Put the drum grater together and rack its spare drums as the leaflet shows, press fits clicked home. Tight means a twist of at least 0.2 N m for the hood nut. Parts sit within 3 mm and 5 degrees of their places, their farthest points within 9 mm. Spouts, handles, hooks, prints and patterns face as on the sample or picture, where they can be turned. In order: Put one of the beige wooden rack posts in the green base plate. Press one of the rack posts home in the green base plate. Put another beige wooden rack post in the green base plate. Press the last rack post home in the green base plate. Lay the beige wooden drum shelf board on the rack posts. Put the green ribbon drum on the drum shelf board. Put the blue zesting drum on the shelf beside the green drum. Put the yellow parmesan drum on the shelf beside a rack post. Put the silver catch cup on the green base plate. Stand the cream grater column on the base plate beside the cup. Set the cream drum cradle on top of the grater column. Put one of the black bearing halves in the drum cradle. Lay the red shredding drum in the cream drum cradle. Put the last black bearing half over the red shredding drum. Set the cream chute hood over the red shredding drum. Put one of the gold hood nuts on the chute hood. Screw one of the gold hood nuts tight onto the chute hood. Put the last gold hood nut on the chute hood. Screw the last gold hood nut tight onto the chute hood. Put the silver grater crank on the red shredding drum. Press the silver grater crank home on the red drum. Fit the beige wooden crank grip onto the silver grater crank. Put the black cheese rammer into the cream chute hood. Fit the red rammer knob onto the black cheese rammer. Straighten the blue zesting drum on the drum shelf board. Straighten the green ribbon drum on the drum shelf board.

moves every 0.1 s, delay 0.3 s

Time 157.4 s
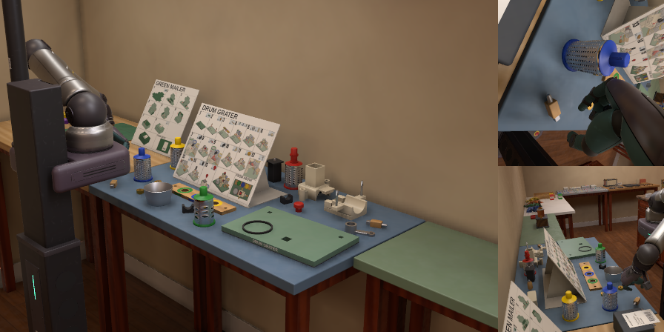C519 R377706831486578439593531518023t515520624i515573625m506543574r490540566l479539560e328602792

R500513499500511491500
R500512499500507495500
R501510499
hold
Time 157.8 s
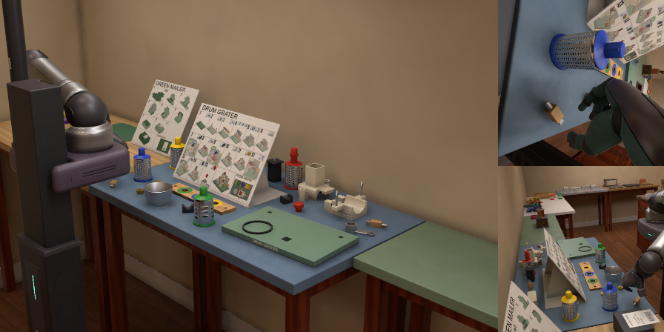C519 R377709831486580442599517500023t515520624i515573625m506543574r490540566l479539560e327610793

hold
hold
hold
R500503499t500504500i500496500
